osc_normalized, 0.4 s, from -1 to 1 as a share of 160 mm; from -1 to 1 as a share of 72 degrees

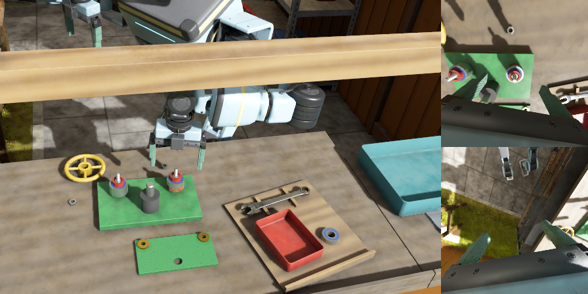R 348 -112 1124, 0 0 -100, 0 100 0, 110. L 441 352 983, 2 0 -100, -63 78 -1, 110. Base. Camera 1189 995 1848, -64 -44 -63, -62 78 10

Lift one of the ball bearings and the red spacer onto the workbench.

[0.000, 0.000, 0.000, 0.000, 0.000, 0.000, -1.00, -0.001, -0.007, -0.187, -0.002, 0.000, 0.001, -0.17, 0.000, 0.000, 0.000]
